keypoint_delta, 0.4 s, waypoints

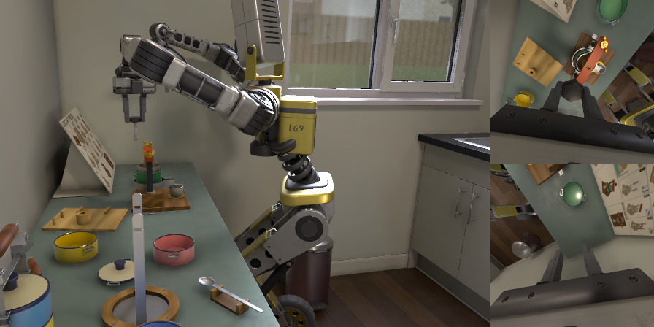R -320 122 1594, 0 100 0, -100 0 2, 36. L -326 184 1233, 0 100 -1, 88 0 48, 36. Base. Camera 465, 1 25 97, 100 -3 0

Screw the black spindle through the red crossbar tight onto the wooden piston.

R500500500 L524511537488500505516501497 B500500500
